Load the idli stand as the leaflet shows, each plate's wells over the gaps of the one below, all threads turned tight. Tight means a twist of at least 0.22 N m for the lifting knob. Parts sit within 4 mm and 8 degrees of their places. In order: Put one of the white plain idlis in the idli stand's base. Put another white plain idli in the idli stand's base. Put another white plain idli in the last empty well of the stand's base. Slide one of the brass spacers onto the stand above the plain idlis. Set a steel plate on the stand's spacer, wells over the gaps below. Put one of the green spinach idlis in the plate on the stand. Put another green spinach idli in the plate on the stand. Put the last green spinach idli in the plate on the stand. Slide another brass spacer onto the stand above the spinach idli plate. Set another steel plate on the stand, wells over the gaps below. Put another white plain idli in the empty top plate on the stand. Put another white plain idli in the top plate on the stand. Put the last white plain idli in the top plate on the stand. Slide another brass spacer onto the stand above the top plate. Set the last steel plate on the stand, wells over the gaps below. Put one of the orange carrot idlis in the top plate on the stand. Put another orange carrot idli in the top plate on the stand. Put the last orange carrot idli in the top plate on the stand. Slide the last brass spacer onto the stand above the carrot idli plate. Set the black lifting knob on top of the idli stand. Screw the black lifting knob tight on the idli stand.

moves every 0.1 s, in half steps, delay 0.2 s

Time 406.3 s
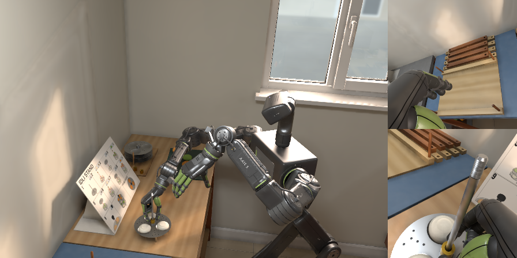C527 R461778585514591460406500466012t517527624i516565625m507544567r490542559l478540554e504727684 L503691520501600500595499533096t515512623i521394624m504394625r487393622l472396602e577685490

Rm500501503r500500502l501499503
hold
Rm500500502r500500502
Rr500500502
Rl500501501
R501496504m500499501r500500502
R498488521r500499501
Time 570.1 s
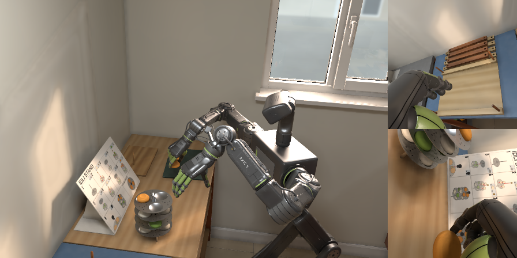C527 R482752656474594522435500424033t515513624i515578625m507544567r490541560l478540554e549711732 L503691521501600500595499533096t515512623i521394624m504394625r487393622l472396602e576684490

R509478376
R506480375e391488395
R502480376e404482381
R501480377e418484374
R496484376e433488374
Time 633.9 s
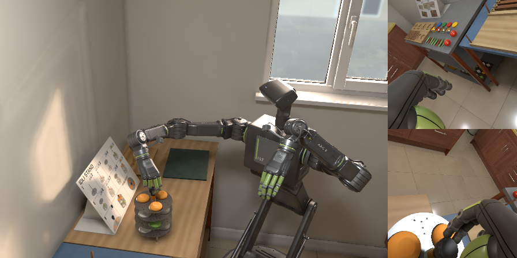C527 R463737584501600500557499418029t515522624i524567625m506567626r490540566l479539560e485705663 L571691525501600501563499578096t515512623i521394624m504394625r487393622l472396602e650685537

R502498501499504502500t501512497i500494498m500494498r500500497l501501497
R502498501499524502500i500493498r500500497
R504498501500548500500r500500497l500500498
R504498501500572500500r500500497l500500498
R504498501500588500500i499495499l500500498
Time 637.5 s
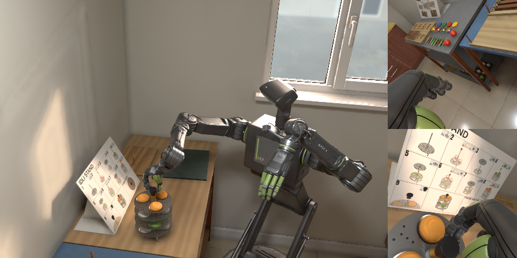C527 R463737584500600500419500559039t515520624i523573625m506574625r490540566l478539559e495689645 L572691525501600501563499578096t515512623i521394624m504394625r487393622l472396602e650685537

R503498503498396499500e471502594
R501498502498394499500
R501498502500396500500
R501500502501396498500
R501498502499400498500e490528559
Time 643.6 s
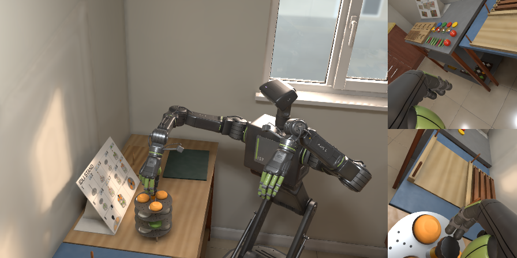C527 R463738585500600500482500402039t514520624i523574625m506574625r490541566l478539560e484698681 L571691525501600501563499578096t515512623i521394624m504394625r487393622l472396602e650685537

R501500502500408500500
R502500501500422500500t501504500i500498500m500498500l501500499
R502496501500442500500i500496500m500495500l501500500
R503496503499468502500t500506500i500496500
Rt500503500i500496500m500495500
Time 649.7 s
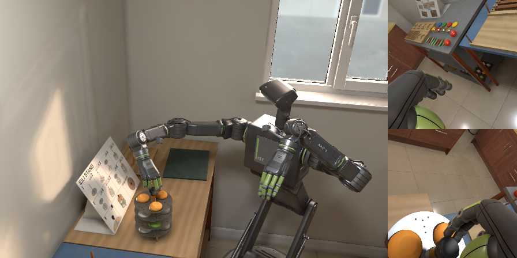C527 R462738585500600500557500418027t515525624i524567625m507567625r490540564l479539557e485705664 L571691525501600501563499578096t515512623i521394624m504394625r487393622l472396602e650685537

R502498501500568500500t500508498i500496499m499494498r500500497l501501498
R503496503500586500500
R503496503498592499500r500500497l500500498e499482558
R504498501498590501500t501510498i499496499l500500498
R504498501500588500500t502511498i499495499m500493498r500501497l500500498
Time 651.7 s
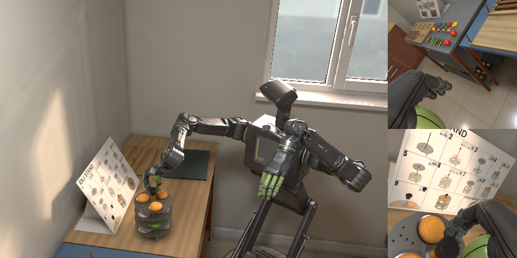C527 R462738584500600500423500564029t514525624i524568625m506569626r490543556l478542550e496689644 L571691525501600501563499578096t515512623i521394624m504394625r487393622l472396602e650685537

Rm500503500r500499501l500499501
R501498502500496500500i500501500r500499502l501497503
R503498503500470500500i500501500r500498506l500499504
R503496503498440499500r500499504l501498504e479484554
R503496505498416499500l500499505
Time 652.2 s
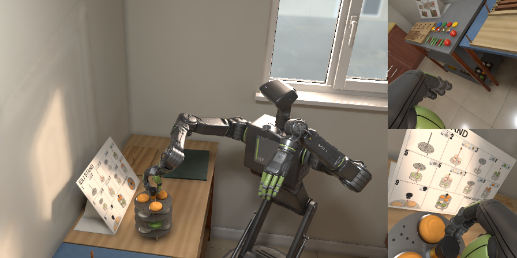C527 R463738584500600501418500557038t515520624i524573625m507574626r490541558l478540553e495689646 L572691524501600501563499578096t515512623i521394624m504394625r487393622l472396602e650685537

R503498505500402500500r500498503
R503500503500396500500r500498503l500500503
R501498502501396498500r500499503l501500502e476518587
R501498502501396498500
R501498502498398499500r500501501e487526571
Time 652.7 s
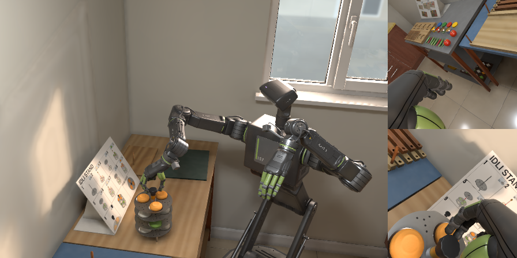C527 R463738585500600501405500470039t515520624i524573625m507574626r490539564l478539559e487689669 L571691525501600501563499578096t515512623i521394624m504394625r487393622l472396602e650685537

R501498502498404499500r500501501
R499496502498410499500r500501501
R499498502498414499500r500500501
R499498502500416500500
R500498500500414500500
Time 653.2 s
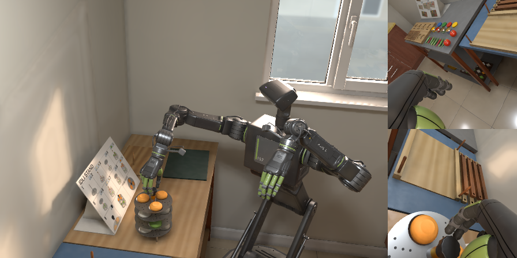C527 R463738585500600500457500410039t515520624i524573625m507574626r490540565l479539559e484695681 L571691525501600501563499578096t515512623i521394624m504394625r487393622l472396602e650685537

R500496500500410500500e495542451
R500498500500408500500t500503500i500497500m500497499
R502502501500422500500t501504500i500498500
R504498501500440500500t500503500i500497500m500496500
R503496503500464500500t500504500i500495500m500496500
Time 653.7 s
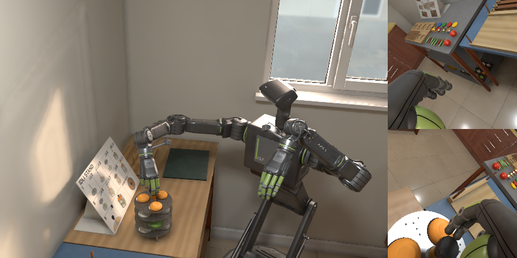C527 R462738585500600500537500407036t515521624i524572625m506573625r490540566l479539559e483704673 L571691525501600501563499578096t515512623i521394624m504394625r487393622l472396602e650685537

Rt500504500i500495500m500496500
Rt500499500i500495500m500495500
Rt500502500i500499500m500499500
Rt501508498i499497499m500497499r500501498l500501499
Rt501514497i499496499m500496498r500500497l500500497
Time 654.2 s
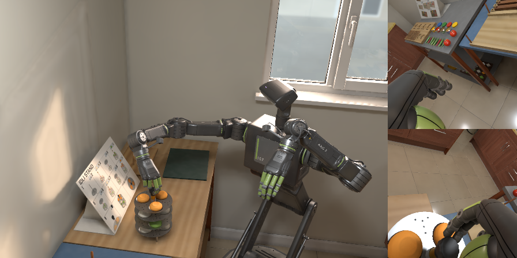C527 R463738585501600500556500417029t515523624i524567626m506568626r490540566l479539559e485705664 L571691525501600501563499578096t515512623i521394624m504394625r487393622l472396602e650685537

Ri499495499m500495498l501500497
R502498501499502502500t501513497i499493498m499493498r500500497l501500497
R502498501499520502500r500500497
R502498501500544500500r500500497l500500498
R502498501500566500500m500494498r500500497l500500498
R504498501500584500500e497484565
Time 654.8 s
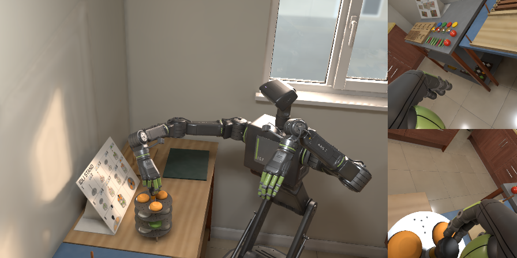C527 R463738585500600500547500412026t515526624i524566625m506567625r491540561l479539555e484705669 L571691525501600501563499578096t515512623i521394624m504394625r487393622l472396602e650685537

R504498501500592500500i499494499r500501498l500501498
R504498501498590499500
R504498501498588499500
R504498501500588500500r499501499l500501499
R504498501502592501500
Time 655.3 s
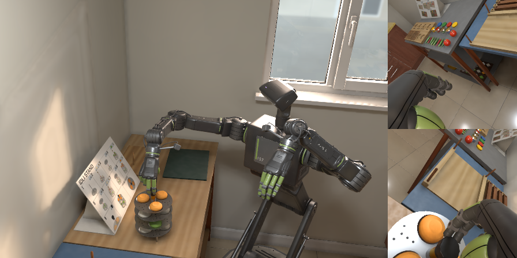C527 R463738585500600500470500405026t514526624i524567626m506568625r491541558l479540552e484700682 L571691525501600501563499578096t515512623i521394624m504394625r487393622l472396602e650685537

R504498501502598501500
R504498501500604500500r500501499l500501499e510472434
R504498501500604500500
R504498501502606501500
R502498501502606499500e527488400
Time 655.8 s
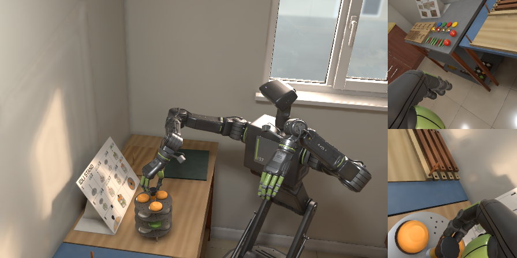C527 R463738584500600499410500456026t514526624i524567626m506568625r490542557l478541551e485695673 L571691525501600501563499578096t515512623i521394624m504394625r487393622l472396602e650685537

R502498501502602499500
R503500503502586499500e535486416
R503500503500566500500t502509498i499495498m500495498r500501500e536472435
R503498503500542500500t501503500i500498500m500498500
R503498503501520498500t500499500i500501500m500501500r500499500e516490473
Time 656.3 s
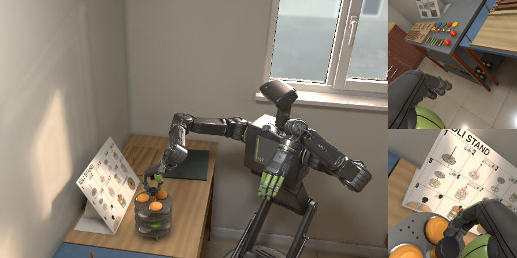C527 R462738584500600500414500551026t514526624i524567626m506568625r490542556l478542551e494689647 L571691525501600501563499578096t515512623i521394624m504394625r487393622l472396602e650685537

R503498503501508498500t500497500i500503500m500503500r500499500
Rt500495500i500505500m500505500
Rt500495500i500507500m500505500r500499504l500498504
Rt500497500i500504500m500503500l500499503
Rr500499507l501498505
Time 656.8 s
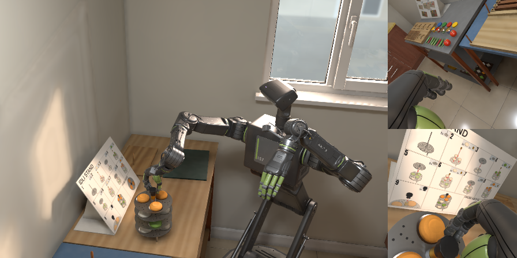C527 R463738584500600500423500563033t515523624i524570626m506571625r490542556l478542551e496688644 L571691525501600501563499578096t515512623i521394624m504394625r487393622l472396602e650685537

Ri500499500l500500503
R500498500r500500504l500500503
Rl500500502
Rr500500502
Rl500500501
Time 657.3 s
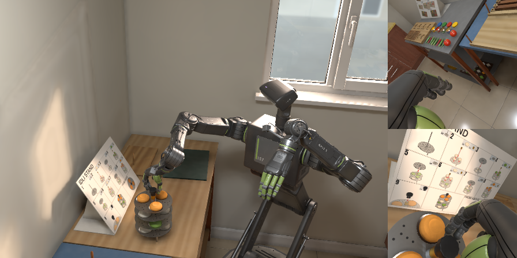C527 R463738584500600500422500563039t514520624i524574626m506574626r490540564l478540557e496688644 L572691525501600501563499578096t515512623i521394624m504394625r487393622l472396602e650685537

Rl500500501
hold
R501498502500484500500l501499501
R501498504500454500500
R501498504500428500500
R503498505500410500500e472492581
R503498505498400499500
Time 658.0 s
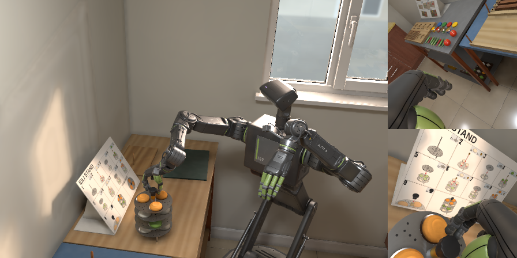C527 R463738584500600500410500543039t514520624i524574626m506574626r490540566l479539559e492687652 L572691524501600501563499578096t515512623i521394624m504394625r487393622l472396602e650685537

R503498503498398499500
R501498502500398500500e479522584
R501498502500396500500
R502496501498400499500
R499498502498408499500e492526544
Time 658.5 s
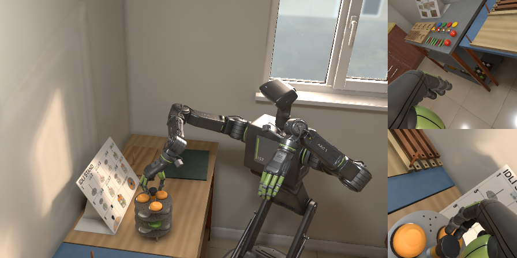C527 R463738585500600501408500461039t514520624i524574626m506574626r490540566l479539559e487689672 L571691525501600501563499578096t515512623i521394624m504394625r487393622l472396602e650685537

R499498502501414498500
R499498502501416498500
R500498500498414499500
R500496500498410499500e494546467
R500498500500406500500t501501500i500498500m500498500
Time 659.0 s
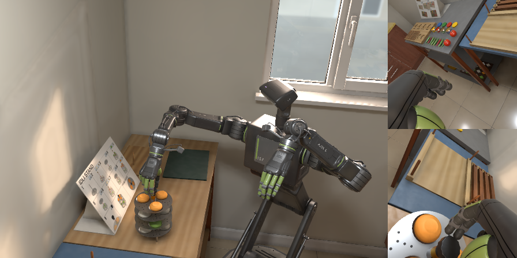C527 R463738585500600501471501404039t514520624i524574626m506574626r490540566l479539559e484697682 L571691525501600501563499578096t515512623i521394624m504394625r487393622l472396602e650685537

R499502502500414500500t501503500
R502498501498432501500t501508499i499495499m500496499r500500498l500500499
R504496501499458502500t500504500i500494500m500495500r499500500l500500501
Rt500503500i500495500m500495500l500500501
R503496503500496500500t499498500i500495500m500496500r500500501
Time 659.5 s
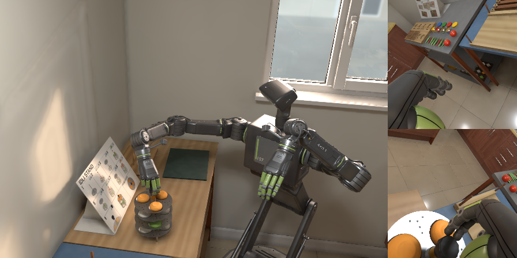C527 R462738585501600500551499414031t516524624i523570625m506571625r490540565l479539559e484704666 L571691525501600501563499578096t515512623i521394624m504394625r487393622l472396602e650685537

Rt500501500i500499500m500499500
Rt500506499i500497499m500498499r500500499l500500499
Rt501511498i499494498m500496498r500500497l501500497
Rt501513497i499493498m500494498
Ri499492498m500494498r500500497l501501497
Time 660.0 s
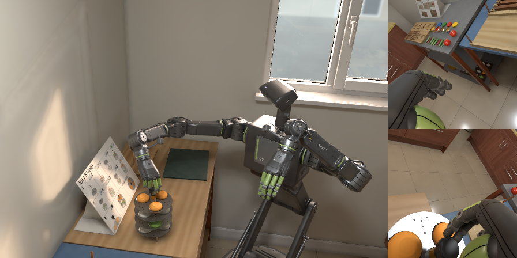C527 R462738585501600500554499416028t515524624i524567626m506568625r490540566l478539559e484704665 L571691525501600501563499578096t515512623i521394624m504394625r487393622l472396602e650685537

R502498501499514502500r500500497l501500497
R502498501499536502500r500500497l500500498
R501498502500558500500i499493498r500500497l500500498
R501498502500578500500
R504498501500588500500r500501497l500501498
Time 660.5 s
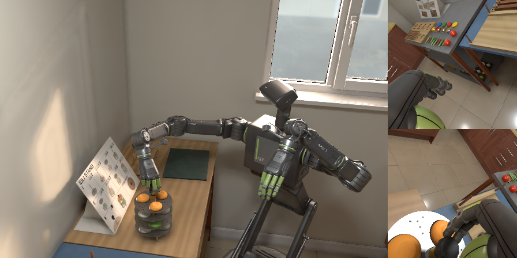C527 R462738585500600500531500405026t515525624i524566625m506567625r490540560l479539555e483704673 L571691525501600501563499578096t515512623i521394624m504394625r487393622l472396602e650685537

R504498501500590500500
R504498501500590500500
R504498501500590500500r500501498l500501498e504470499
R504498501500590500500
R504498501500594500500
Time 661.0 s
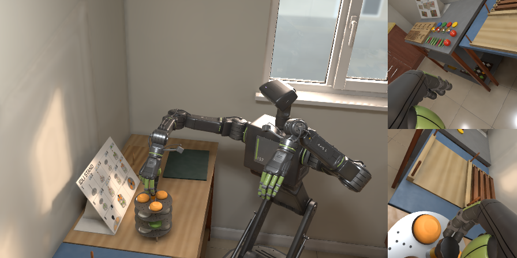C527 R463738585500600500450500413026t514526624i524566625m506568625r490541557l478541552e484699681 L571691525501600501563499578096t515512623i521394624m504394625r487393622l472396602e650685537

R504498501500600500500t504512497r499502499
R504498501500604500500e513474421
R504498501502604501500
R504498501502604499500
R502498501502602499500e531492401
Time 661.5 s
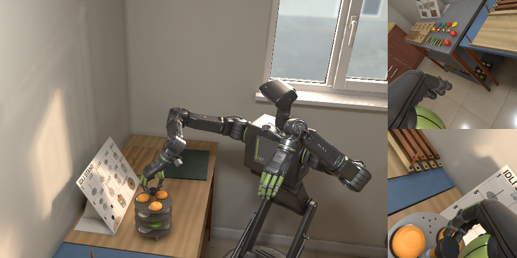C527 R462738584500600499402500479026t515526624i524566625m506568625r490543556l478541551e485694670 L571691525501600501563499578096t515512623i521394624m504394625r487393622l472396602e650685537

R504498501502588501500e534490414
R504498501502568501500t503510498i499494499e533484430
R504498501501544498500t501504499i499498499m500498499e528482452
R503498503501524498500t500499500i500501500m500501500
R503498503500510500500t500497500i500503500m500502500
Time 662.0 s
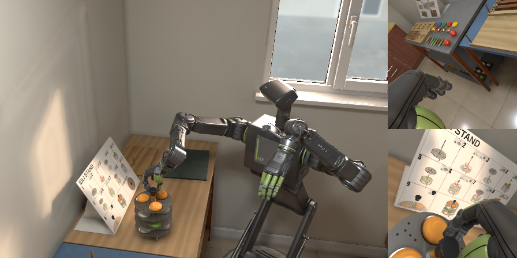C527 R462738584500600500416500554026t515526624i524566625m506568625r490543556l478541551e493690648 L571691525501600501563499578096t515512623i521394624m504394625r487393622l472396602e650685537

R503498503500504500500t500495500i500504500m500504500
hold
Rt500498500i500502500
R501498502500498500500i500503500m500501500r500498504l500500502
R501498502500474500500t501499500m500501500r500499504l500499503e493490519
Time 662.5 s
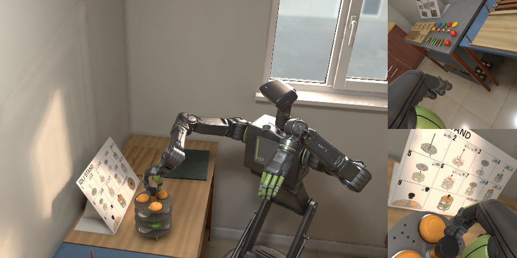C527 R463738584500600500420500561036t514521624i524571625m507573625r490543556l478541551e495689645 L572691525501600501563499578096t515512623i521394624m504394625r487393622l472396602e650685537

R503498505500446500500i499502500r500498507l501498506
R502498507500422500500t500499501r500500504
R501498504501404498500r500500503l500500503e471500583
R501498504501398498500r500500502l500500502
R501498502498398499500r500500502e478514589
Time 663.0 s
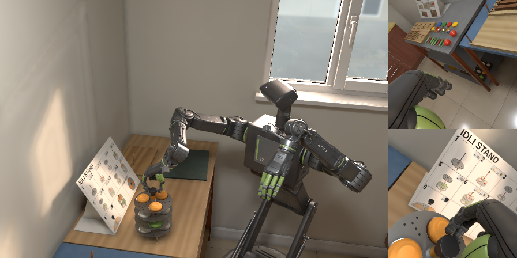C527 R463738585500600501400500509039t515520624i524573625m507574625r490541563l478539557e490687660 L572691525501600501563499578096t515512623i521394624m504394625r487393622l472396602e650685537

R500498500498398499500
R500496500498398499500r500500501l501500501
R499496502498404499500r500499501l501500501
R499498502498410499500
R498498499498414499500r500499501e495522511
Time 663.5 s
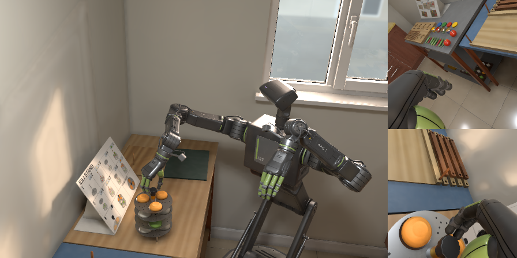C527 R463738585500600501430500429039t515520625i524573625m507574625r490541565l479539559e485692677 L571691525501600501563499578096t515512623i521394624m504394625r487393622l472396602e650685537

R498498499500414500500
R500496500500416500500e494536476
R502498501500428500500
R502500501498446499500
R502498501498468499500
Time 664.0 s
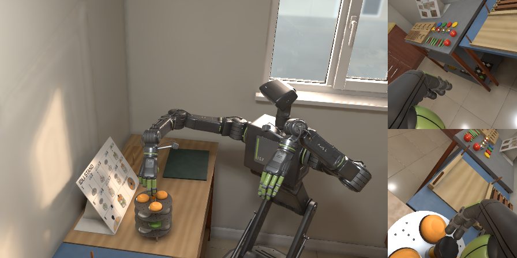C527 R462738585500600500502500400039t515520625i524573625m507574625r490540566l479539559e484700680 L571691525501600501563499578096t515512623i521394624m504394625r487393622l472396602e650685537

hold
hold
hold
R501496502t500502500
R501496504t501509498i500497499m500496499r500500499
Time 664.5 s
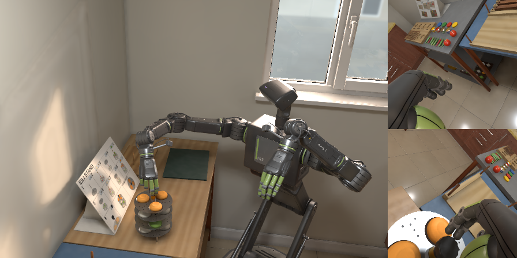C527 R462738585501600499522499402039t515520625i524573625m507574625r490540566l479539559e483703675 L571691525501600501563499578096t515512623i521394624m504394625r487393622l472396602e650685537

Rt500506500i500496500m500495500r500501500
R503498503501500502500t500504500r500501500
Rt500497501i500497501m500496501r500500501
Rt500502500i500499500m500499500
Rt502520495i499491498m499491497r500500498l500500499
Rt504535486i498484495m499484493r500500497l500500497
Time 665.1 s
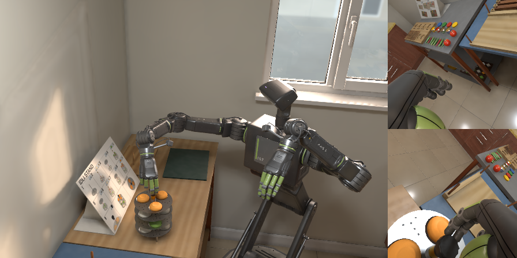C527 R462738585500600500522500402030t515525625i524570625m507569626r490541566l479539559e483703676 L571691525501600501563499578096t515512623i521394624m504394625r487393622l472396602e650685537

Rt505542479i498479492m499479490r500500497
R502498501500504500500t504537482i498480493m499481491r500500497l501501497
R504500501500518500500t503531488i498482495m500483494r500500497
R504502501500534500500t503530488i497483495r500500497l501501498
R504502501500550500500t505533486i497482494m500483493r500500497l500500498
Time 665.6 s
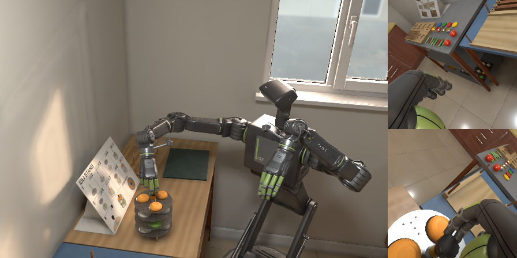C527 R462738585500600500520500402024t515529624i525568625m506568625r490540563l479540556e483703676 L571691525501600501563499578096t515512623i521394624m504394625r487393622l472396602e650685537

R504502501500562500500t507537483i496481494m499480492l500500498
R502504501500568500500t508541479i496479492m499478490r500501497l500500498
R501504502500568500500t509543478i496477492m499477490l500501498e503476503
R501504502500568500500
R501504502502570501500r500501499l500501499
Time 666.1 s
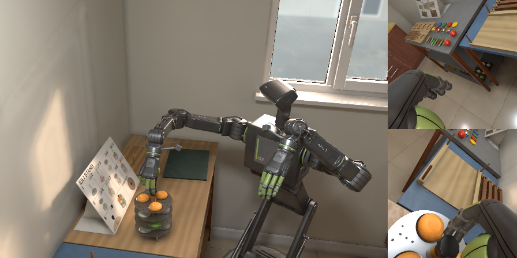C527 R462738585500600500473500404024t513529624i524568625m506568625r490540559l479540553e484700682 L571691525501600501563499578096t515512623i521394624m504394625r487393622l472396602e650685537

R501504502502570501500
R501504502502570501500
R501504504500570500500t511542478r499501499e506480454
R501504504500568500500
R500504506502560501500
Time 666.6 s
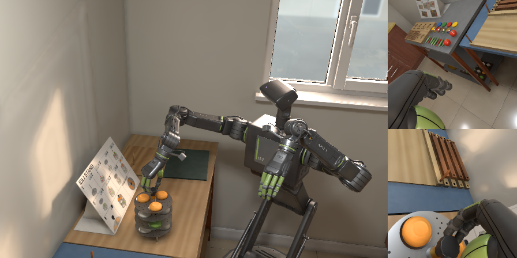C527 R463738585500600500420500439023t511529624i524567625m505567625r490542557l478542551e485694677 L572691525501600501563499578096t515512623i521394624m504394625r487393622l472396602e650685537

R500506506502552499500
R500506506502542499500
R501506504502530499500
R501506504502516499500t514542478i496477491m501477489e505494481
hold
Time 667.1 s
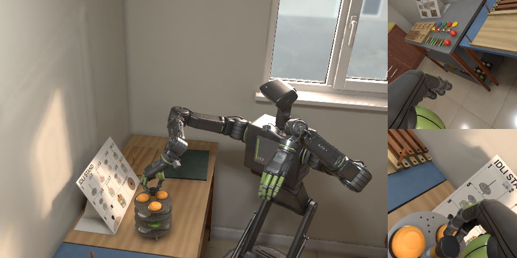C527 R463738585500600499401500486023t510529623i524567625m505568625r490542556l478542551e487691667 L572691525501600501563499578096t515512623i521394624m504394625r487393622l472396602e650685537

hold
hold
R503506505502514499500t515543477
R503506505502524499500
R503506503500524500500
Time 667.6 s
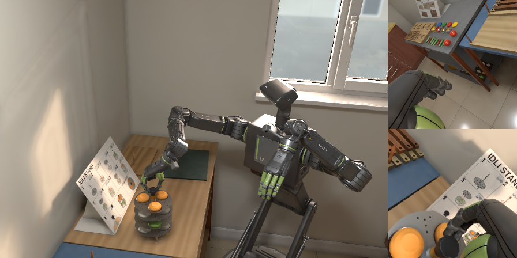C527 R463738585500600499400500492023t510529624i525567625m509568625r490542556l478542551e487690665 L572691525501600501563499578096t515512623i521394624m504394625r487393622l472396602e650685537

R503504503500520500500t517543477m495476489
hold
hold
Rt518543476i496476490m501479490
hold
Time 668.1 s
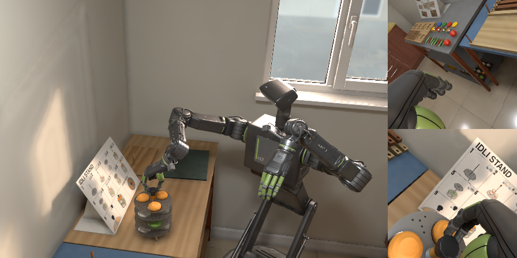C527 R463738585499600499400499508022t510530623i524568625m503566625r490542556l478542551e488690661 L572691525501600501563499578096t515512623i521394624m504394625r487393622l472396602e650685537

Rt515534485i497481493m502485493
Rt504512497i500492499m500494498
Rt498499500i501500500m499501500
Rt499497500i500502500m499503500
R502504501502502499500t500496500i500504500m499505500
